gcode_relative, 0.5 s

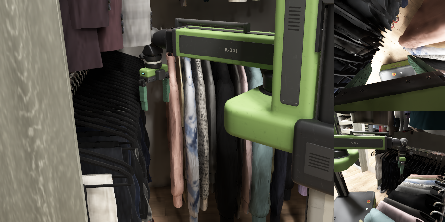R 589 21 809, 0 0 -100, 0 -100 0, 110. Camera -500 1072 1331, 66 -67 -35, -73 -69 -5

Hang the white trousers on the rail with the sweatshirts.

G91 G1 X-18.4 Y17.5 Z-0.1 A-1.9 B2.8 C-1.2 S66.1
